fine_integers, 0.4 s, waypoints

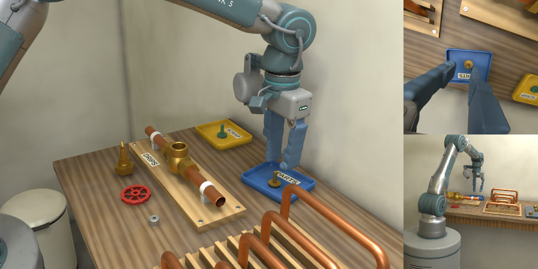R 618 -158 71, 1 0 -100, 1 100 0, 32. Camera 164 -661 458, 44 77 -46, 87 -49 0
61788,-15827,7088,80,31277,-7,3159

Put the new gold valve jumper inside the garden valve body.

61713,-16011,3034,79,31399,-69,1759
